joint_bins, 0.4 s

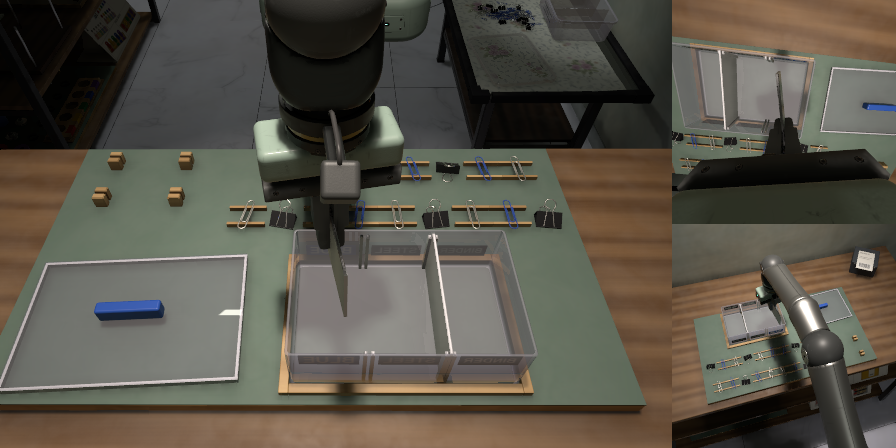R joints -1 52 4 55 -3 70 -7, 727 33 153, 4 0 -100, 19 -98 1, 2. Torso joints 517. Camera 1021 41 519, -64 0 -77, 0 100 0

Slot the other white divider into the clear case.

115 147 121 96 132 139 170 0 128
